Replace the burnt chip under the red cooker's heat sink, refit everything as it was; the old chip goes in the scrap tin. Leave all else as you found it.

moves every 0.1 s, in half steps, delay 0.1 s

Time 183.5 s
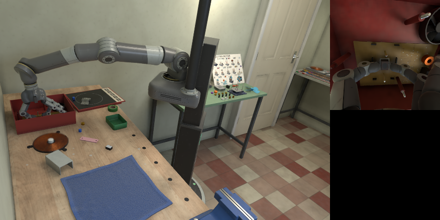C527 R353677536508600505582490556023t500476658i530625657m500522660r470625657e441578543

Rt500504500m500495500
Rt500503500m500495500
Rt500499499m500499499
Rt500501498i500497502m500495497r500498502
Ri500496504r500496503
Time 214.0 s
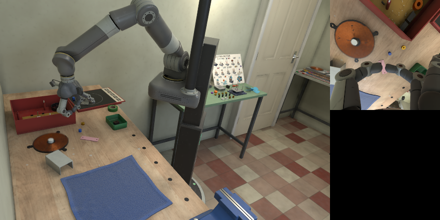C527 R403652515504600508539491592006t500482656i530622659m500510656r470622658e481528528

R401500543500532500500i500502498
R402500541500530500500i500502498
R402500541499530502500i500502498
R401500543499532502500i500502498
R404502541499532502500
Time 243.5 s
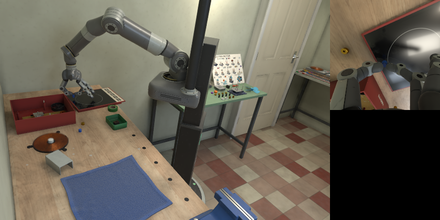C527 R376670604503600500597497523006t500483658i530619662m500513660r470612667e444546563

R490414481500496500500
R482418457500492500500
R470448431501488498500
R460480411501486498500
R455498401500484500500
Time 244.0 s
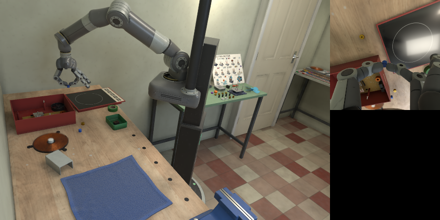C527 R371651593502600501595497530006t500483658i530619662m500513660r470612667e450538559

R457502401500484500500
R457500403500484500500
R457502401498484499500
R457502401498482499500
R457500401499484502500
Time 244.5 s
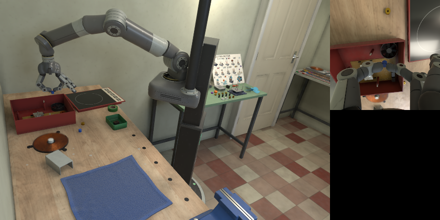C527 R358651565503600501589497544006t500483658i530619662m500513660r470612667e448547551

R457504403499484502500
R459514408499484502500
R472546443499490502500
R488572474497496501500
R496568494
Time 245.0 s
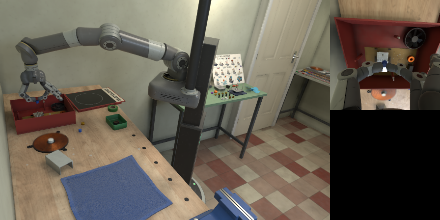C527 R349658543503600502583496556006t500483658i530619662m500513660r470612667e443563547

R499548502
R501524503
hold
R500498500
hold
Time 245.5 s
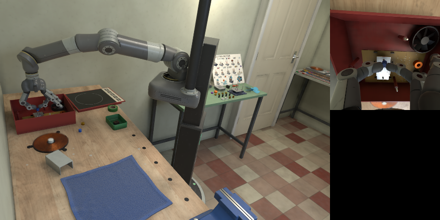C527 R349667543502600501583498556006t500483658i530619662m500513660r470612667e441569547

R500500500
hold
R500502500499500502500
R500502500499500504500
R500502500499498504500
R500500500497498503500
R499502502497500503500
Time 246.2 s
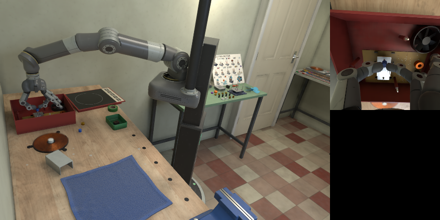C527 R348668543500600500583500556006t500483658i530619662m500513660r470612667e442567547

R499506502
R500512500
R500516500
R500516500
R500510500
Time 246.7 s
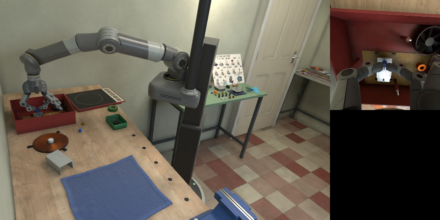C527 R348670543499600499583502556006t500483658i530619662m500513660r470612667e442567547

hold
hold
R502506501t500507496i500503498m500490495r500510492
Rt500513492i500497502m500481488r500507495
R500508500500500500500t500518489i500492506m500473482r500501499
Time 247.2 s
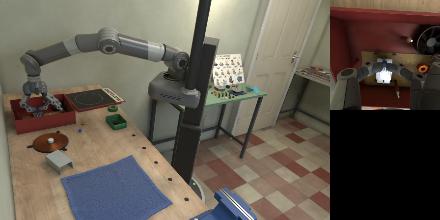C527 R348671543499600499583502556006t500483658i530621661m500513660r470616664e442567547

R500510500i500492506r500494504
R502514501i500492505r500493505
R502518501i500492505r500496503
R502524501i500492505
R502530501i500492505r500501499
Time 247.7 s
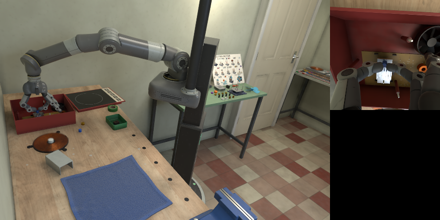C527 R348671543498600499583503556006t500484658i530609669m500513660r470607671e442567547

Ri500492505
Ri500492504
Ri500494503r500497502
Rr500495503
Ri500494503
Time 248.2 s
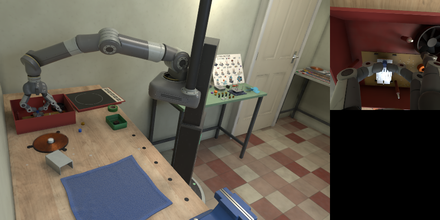C527 R348671543498600499583502556006t500484658i530602673m500513660r470607671e441568547

R502534501
R502540501
R502544501r500498501
R502548501
R502548501
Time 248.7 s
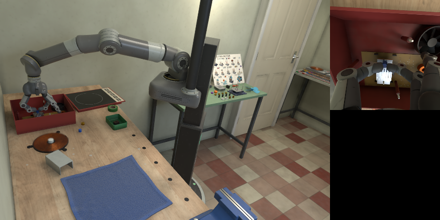C527 R348672543498600499583502556007t500484657i530602673m500514659r470602673e441569547

hold
hold
R502536501t500515493i500493503m500476488r500498501
R502524501t500512494m500481491
R502512501t500510496i500493503m500483493
R502502501t500509496i500493503m500486494r500498500
